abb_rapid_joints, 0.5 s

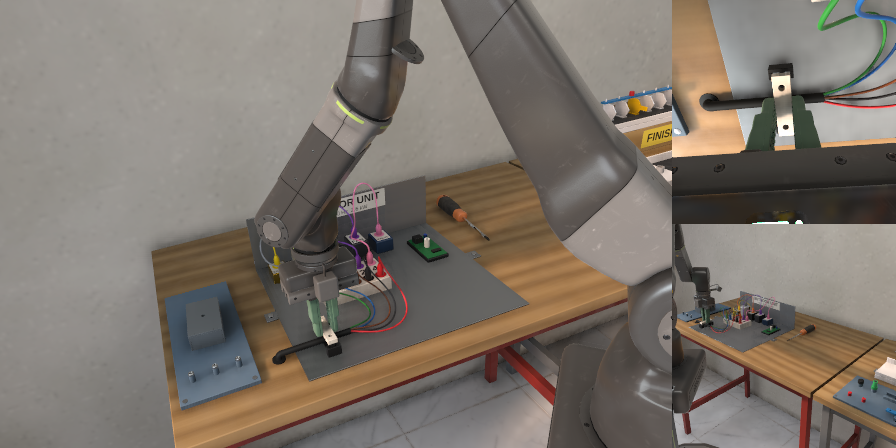R joints -1 45 97 0 38 44, 517 -59 818, 0 0 -100, -68 -74 0, 15. Torso joints 438. Base. Camera 168 496 1333, 43 -78 -46, -89 -44 -10
MoveAbsJ [-0.9,45.4,96.6,-0.3,37.9,43.7], vmax, fine, tool0;
g_MoveTo 14.8;
Set_torso [437.8];
Set_base [0.0,0.0,0.0];

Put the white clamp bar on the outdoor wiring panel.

MoveAbsJ [-0.9,46.1,96.6,-0.4,37.0,43.7], vmax, fine, tool0;
g_MoveTo 0.0;
